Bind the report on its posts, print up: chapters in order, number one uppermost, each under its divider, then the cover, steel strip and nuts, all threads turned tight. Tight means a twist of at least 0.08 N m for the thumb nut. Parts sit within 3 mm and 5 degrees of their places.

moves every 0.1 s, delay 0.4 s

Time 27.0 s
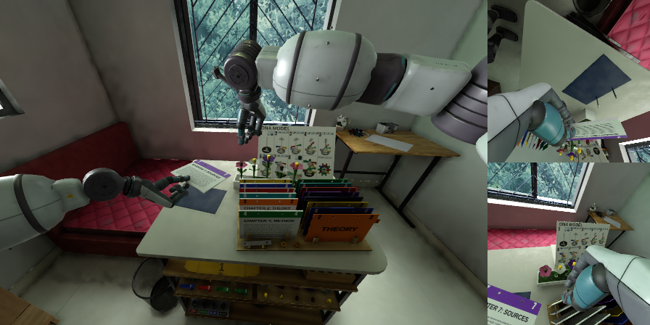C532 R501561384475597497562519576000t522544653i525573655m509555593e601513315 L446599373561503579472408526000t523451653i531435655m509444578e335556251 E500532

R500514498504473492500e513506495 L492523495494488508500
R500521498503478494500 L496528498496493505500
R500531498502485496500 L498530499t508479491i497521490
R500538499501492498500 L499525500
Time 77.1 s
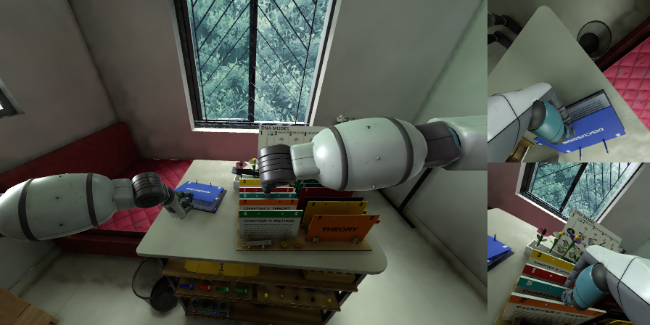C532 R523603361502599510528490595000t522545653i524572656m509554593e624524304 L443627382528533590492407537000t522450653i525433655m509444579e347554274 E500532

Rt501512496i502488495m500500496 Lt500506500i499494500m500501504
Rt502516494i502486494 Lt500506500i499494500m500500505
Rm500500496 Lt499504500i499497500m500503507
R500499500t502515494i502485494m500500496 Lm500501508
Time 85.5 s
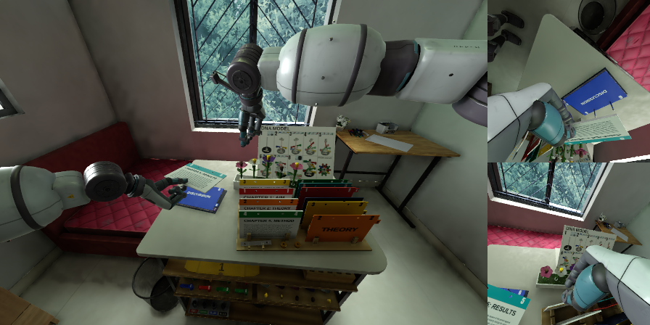C532 R502562385481598496550513586000t521544653i524573655m508554593e603505311 L443601372550516585478407530000t523452653i528434655m509444578e336547254 E500532

R500529499503484495500e510513499 L499530500498497502500
R500537499501491498500e505515502 L499525500
R501541500500496499500e504520504 L499517500
R500538500e501519505 L500508500
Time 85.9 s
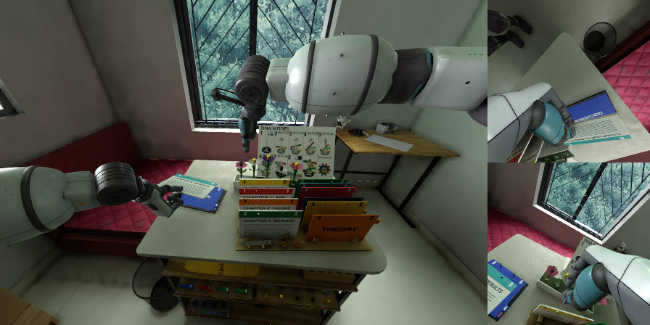C532 R503567384496600498512502599000t521544653i524573655m508554593e607507310 L439610369530530591484408535000t523452653i528434655m509444578e338547259 E500532

R500529499e501513503 L501503499
R500516500
R500506500
Lt506478492
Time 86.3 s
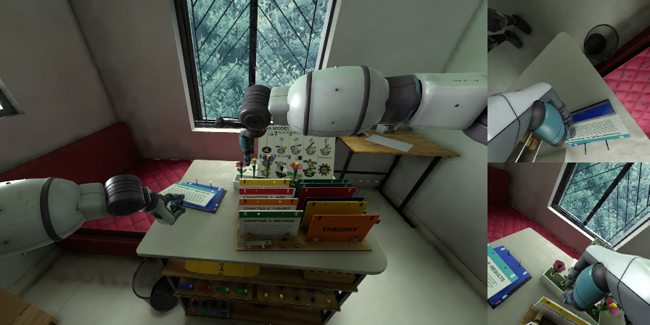C532 R504583384501600500500500600000t521544653i524573655m508554593e610514310 L438619369528531591484408536000t523452653i528434655m509444578e339551261 E500532

hold
hold
hold
L500500500
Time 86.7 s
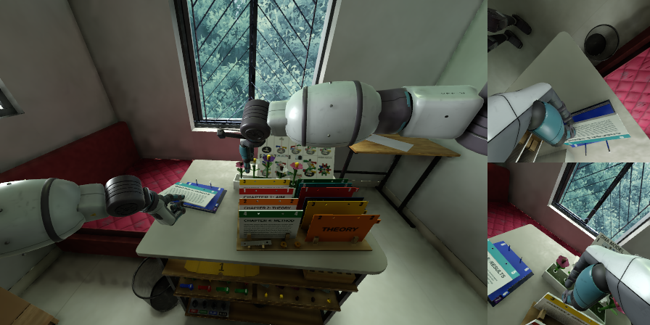C532 R504589384500600500500500600000t521544653i524573655m508554593e610517311 L439619369528531591484408536000t523452653i528434655m509444578e339551261 E500532

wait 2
R509500499501501500500t500499500 L501495504501501499500
R520501498501502500500 L503491509501502497500
R536502496501504500500e527501484 L505487515501502496500
R549502495502505500500e536501477 L506487520502502496500
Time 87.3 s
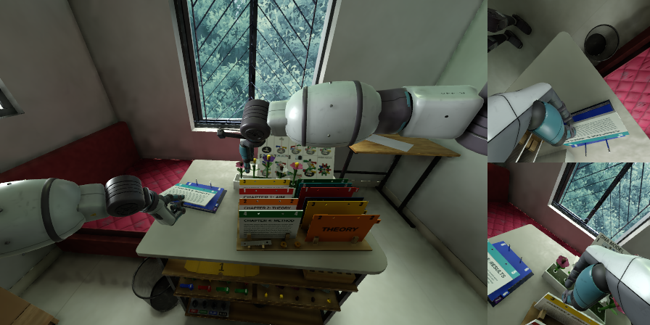C532 R504589384500600500500500600000t521544653i524573655m508554593e610517311 L439619369528531591484408536000t524452653i528434655m509444578e339551261 E500532

R556501495502505500500e541504472 L507493522501502497500
R558502494502506500500e540506470 L506501520
R559503494502506499500e539506468 L504507514
R558502494502506499500e536505467 L502508508
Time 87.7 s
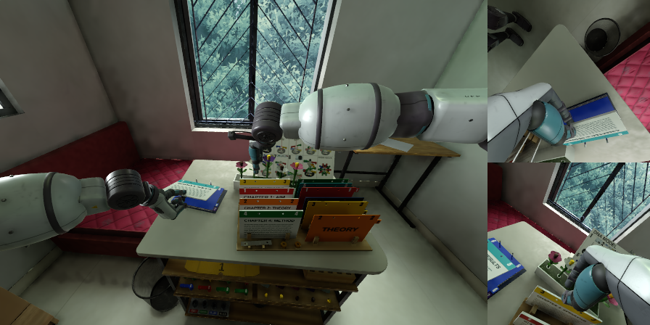C532 R515590382500600502504498600000t521543653i524573655m508554593e617518307 L440615374532529590481409536000t524452653i528434655m509444578e340550262 E500532

R558502494502506500500e535507465 L500509503
R559502493501506500500e533509464 L500510500
R559502494502506499500e531508463 L501510500
R558503494502506499500e528510464 L501510500e501501502
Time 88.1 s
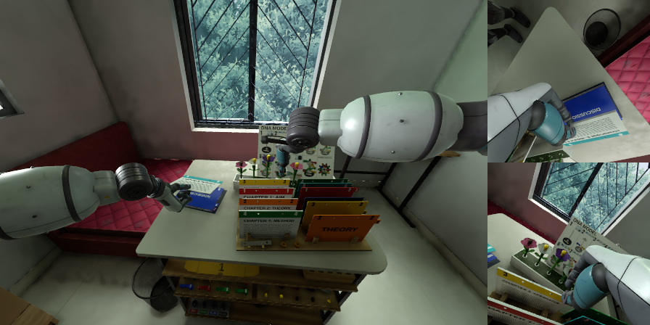C532 R540591380501600505513494599001t521543653i524573655m508554593e634520294 L442616382534528590480409536000t524452653i528434655m509444578e342551267 E500532

R551506495501506499500e523512469 L500507500t507478491
R541508496501505499500e517508475 L500503501
R526511497
R513510499501501500500
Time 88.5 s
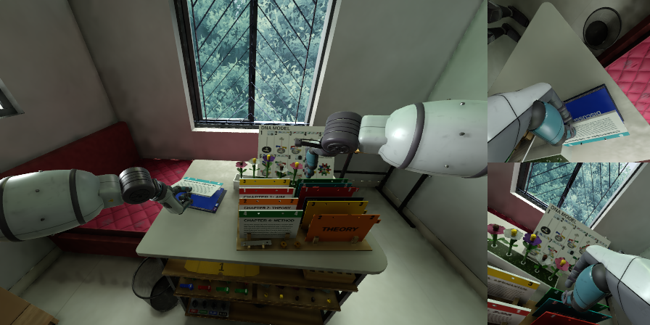C532 R566591378502600509522491597001t521543653i524573655m508554593e649523278 L443620382534528590480409536000t524452653i528434655m509444578e343552269 E500532

R504507500
hold
hold
hold
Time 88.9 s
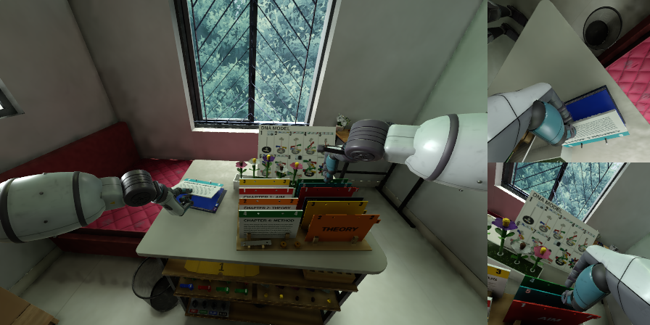C532 R582595376503599510527490596001t521543653i524573655m508554593e657528266 L443622382534528590480409536000t524452653i528434655m509444578e344552269 E500532

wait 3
R501504500 L500503500
R502507500 L500506500
R503511500 L500510500
R502513500 L500511501
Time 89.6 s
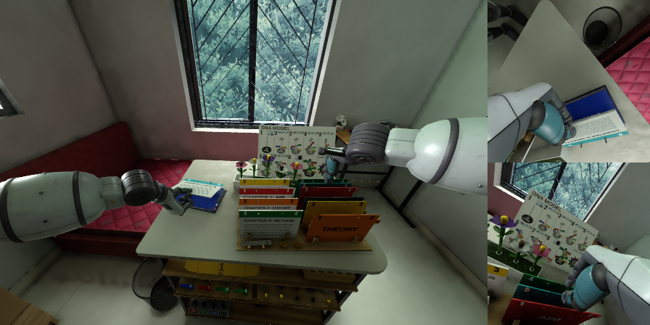C532 R582596376502599510528489596001t521543653i524573655m508554593e658529265 L443622382534528590480409536000t524452653i528434655m509444578e344552269 E500532

R502513500 L501510501
R501509501 L501506501
R500505500 L501503501
R500503500t500502500i500500501 Lt505484494i500518492
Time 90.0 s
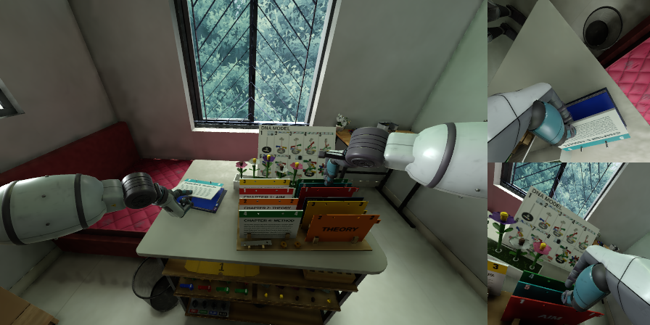C532 R583600376502599510528489596001t521543653i524573655m508554593e658530265 L443625382533528590480409536000t524451653i528434655m509444578e344553269 E500532

Rt500506500i500497501 Lt502495498i500506498
Ri500495500 Lt501500500i501500500
Rt500505500i501493500 Lt501500500i501499500
Rt500501499i500497499 Lt501501500i501500500
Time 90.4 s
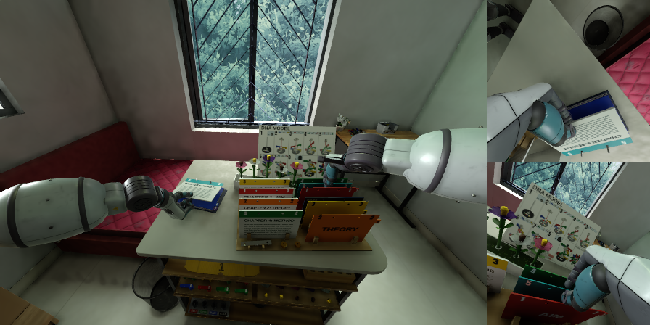C532 R583603376502599510528489596000t521543653i524572655m508554593e658532266 L443627382533528590480409536000t524451653i528434655m509444578e344555270 E500532

Rt501505498i501494498m500500498 Li500500499
Rt502510496i502490496m500499496 L500500501t500503500i500498500
Rt501513496i502488496 Lt499506500i499494499m500501504
Ri502489496m500500496 Lt498505500i498494499m500502508
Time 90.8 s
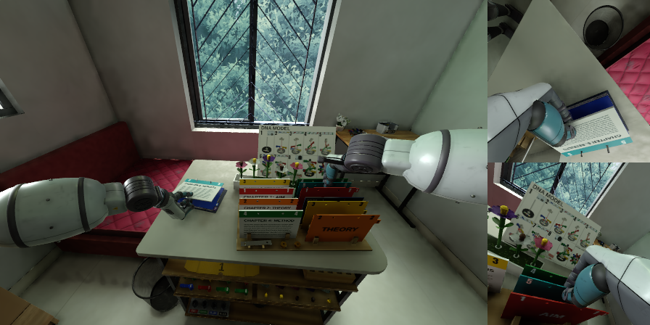C532 R583603376502599510528489596000t521548654i525567655m508554593e658532265 L443627382533528590480409536000t524453653i528431656m509444578e344555270 E500532

Rm501500496 Lt498502500i496495499m500502509
R500499500t502512496m501500496 Lm500500509
R500496500m500500496 L500500498499500500500i497499500
R500490500 L499500496497500501500i498501500m500500503
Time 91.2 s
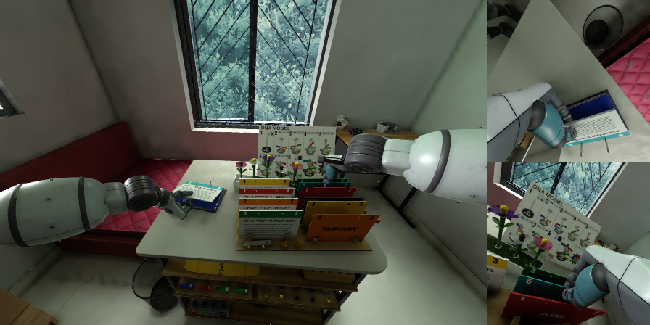C532 R583603376502599510528489596000t521549653i525565655m508553589e658532265 L443627382534528590480409536001t523457653i527427655m509445581e344555270 E500532

R500479500m500500496e499491499 L498500493494500502500m500500502
R500469500e499487498 L498500491491500502500i499503499
R500457500e500485496 L497501490490500503500
R500451500m500501498e499485497 L497502489489500503500t499503500i498499499
